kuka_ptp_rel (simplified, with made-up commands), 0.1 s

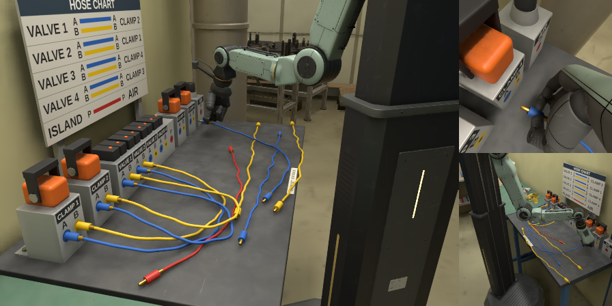R joints -28 10 84 -3 -76 63, 533 281 46, -25 43 -87, 82 -39 -42, 0, tips 20 46 127, 25 72 130, 8 54 76, -14 52 68. Torso joints 830. Base. Camera -693 541 462, 89 -25 -39, -27 -96 0

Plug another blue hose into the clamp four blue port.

PTP_REL {A1 -1.03, A2 2.06, A3 -2.46, A4 -1.97, A5 -2.01, A6 0.63}
